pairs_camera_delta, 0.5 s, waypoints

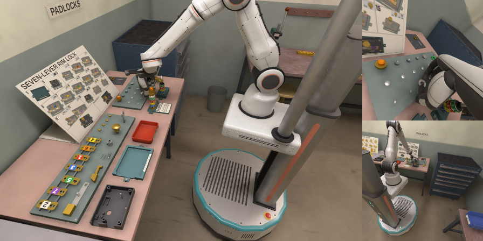R -214 -154 1105, -4 76 65, -40 -61 69, 9, tips 24 45 155, 25 89 157, 9 62 95, -14 59 85, -30 57 77. Base. Camera 1443, 3 -76 -65

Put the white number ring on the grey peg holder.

position x=+0 y=+1 z=+0 grip=+1 thumb thumb_x=+0 thumb_y=-1 thumb_z=+0 middle middle_x=+0 middle_y=+0 middle_z=-1 ring ring_x=+0 ring_y=+0 ring_z=+0 little little_x=+1 little_y=+0 little_z=+0
